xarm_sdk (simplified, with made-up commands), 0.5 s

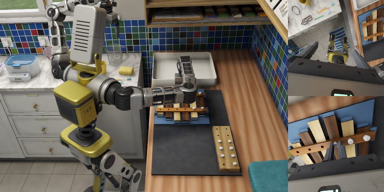R 511 -258 66, 1 0 -100, 57 -82 0, 14. L 322 111 427, 0 0 -100, 0 -100 0, 110. Base. Camera -727 -1005 1132, 61 52 -60, 62 -78 -6
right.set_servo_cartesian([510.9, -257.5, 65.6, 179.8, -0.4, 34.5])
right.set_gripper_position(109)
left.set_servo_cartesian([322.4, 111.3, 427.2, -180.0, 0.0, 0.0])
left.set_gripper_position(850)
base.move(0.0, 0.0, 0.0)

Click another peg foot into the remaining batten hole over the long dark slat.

right.set_servo_cartesian([510.6, -258.6, 73.6, 179.8, -0.4, 34.5])
right.set_gripper_position(225)
left.set_servo_cartesian([322.4, 111.4, 427.0, -180.0, 0.0, 0.0])
